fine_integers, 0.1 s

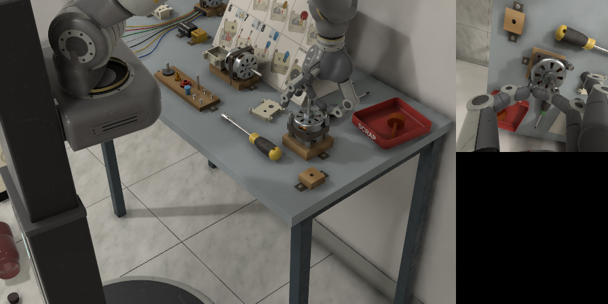R 573 -57 109, 0 0 -100, -39 92 0, 3, tips 0 -15 158, 30 100 173, 0 11 160, -30 101 173. Camera -217 -1133 1046, 34 70 -62, 88 -47 -4
57322,-5737,10882,6210,-30784,8,279,0,-1537,15768,3034,10036,17307,0,1072,15977,-3034,10137,17318

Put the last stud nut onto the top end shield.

57330,-5737,10471,6211,-30788,13,0,0,-1308,15660,3034,10002,17324,0,693,15795,-3034,10102,17336
